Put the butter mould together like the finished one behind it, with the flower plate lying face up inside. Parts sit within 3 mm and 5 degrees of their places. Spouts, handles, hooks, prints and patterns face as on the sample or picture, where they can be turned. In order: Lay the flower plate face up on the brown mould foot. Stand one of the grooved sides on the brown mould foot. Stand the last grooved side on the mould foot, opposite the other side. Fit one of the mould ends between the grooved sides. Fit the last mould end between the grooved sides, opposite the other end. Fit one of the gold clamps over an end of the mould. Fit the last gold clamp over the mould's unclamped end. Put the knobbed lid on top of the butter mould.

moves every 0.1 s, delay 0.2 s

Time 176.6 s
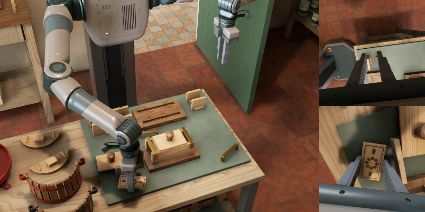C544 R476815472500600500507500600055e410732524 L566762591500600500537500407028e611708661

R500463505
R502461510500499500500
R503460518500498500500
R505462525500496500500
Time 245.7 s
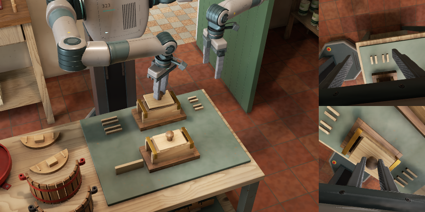C544 R500787562492599506438500422031e426710529 L556778595500600500536500407105e612712659

R498506502495500494500
R496506502495500493500
R496505503496500494500
R497503502
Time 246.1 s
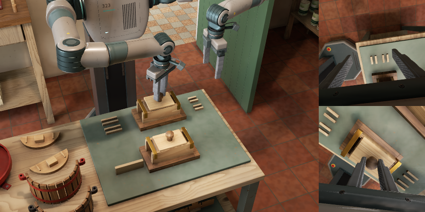C544 R500789562496600503438500422031e425711528 L556778595500600500536500407105e612712659

hold
hold
hold
R499500500500500500514
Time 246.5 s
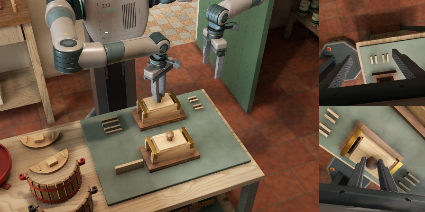C544 R499790562500600500438500422031e423711527 L556778595500600500536500407105e612712659

hold
hold
hold
R499496501
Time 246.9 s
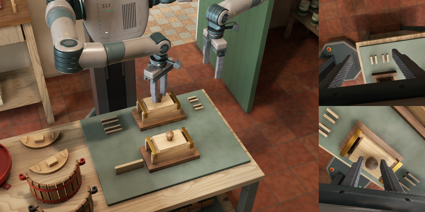C544 R499790562500600500438500422045e423711527 L556778595500600500536500407105e612712659

R499490501
R499483501
R499476501
R495472500
R489469497
